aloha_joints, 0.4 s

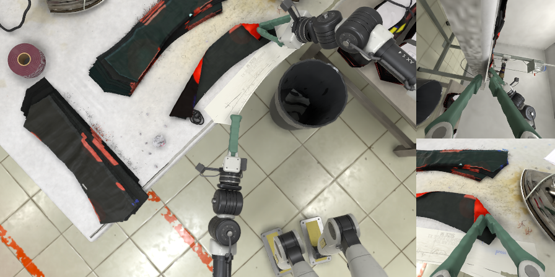R joints 110 -3 -83 29 -42 -1 -111, 863 26 779, 45 46 -76, 71 -70 0, 0. L joints 23 20 -17 108 -3 -6 -75, 618 190 762, 92 -39 -10, 9 -4 99, 18. Torso joints 334. Camera 503 313 1881, 8 -2 -100, -29 -96 0
[0.410, 0.348, -0.300, 1.884, -0.052, -0.112, -1.302, 0.15, 1.911, -0.047, -1.453, 0.506, -0.733, -0.011, -1.930, 0.00, 0.334]

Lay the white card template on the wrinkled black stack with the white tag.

[0.425, 0.343, -0.292, 1.872, -0.047, -0.126, -1.297, 0.15, 1.909, -0.053, -1.457, 0.491, -0.730, -0.004, -1.934, 0.00, 0.333]
